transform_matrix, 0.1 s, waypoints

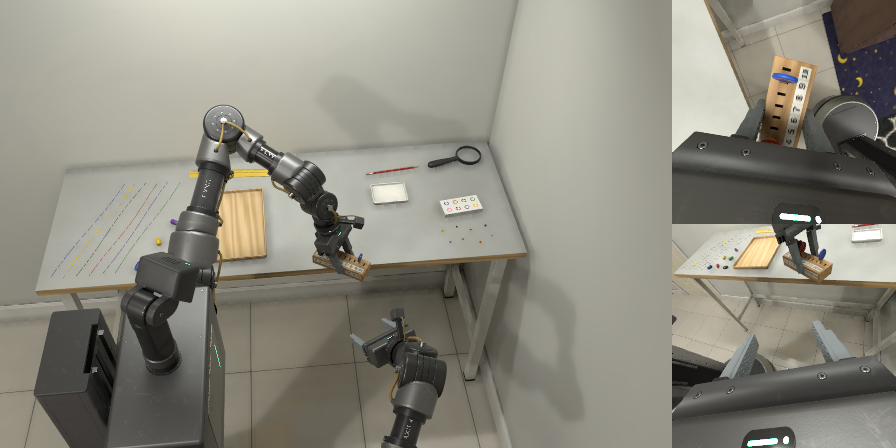R 478 154 176, -36 77 -53, 90 43 0, 76. L 446 429 101, 30 -18 -94, -53 -85 -1, 49. Camera 328 -728 1519, 6 67 -74, 100 -9 -1
right matrix: -0.224 0.905 -0.362 0.478 0.480 0.426 0.767 0.154 0.848 -0.002 -0.529 0.176; gripper: 0.076
left matrix: 0.797 -0.525 0.299 0.446 -0.495 -0.851 -0.177 0.429 0.347 -0.007 -0.938 0.101; gripper: 0.049

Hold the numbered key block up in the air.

right matrix: -0.211 0.909 -0.361 0.478 0.474 0.418 0.775 0.154 0.855 -0.008 -0.519 0.176
left matrix: 0.749 -0.602 0.277 0.445 -0.565 -0.798 -0.210 0.399 0.348 0.000 -0.938 0.107; gripper: 0.040
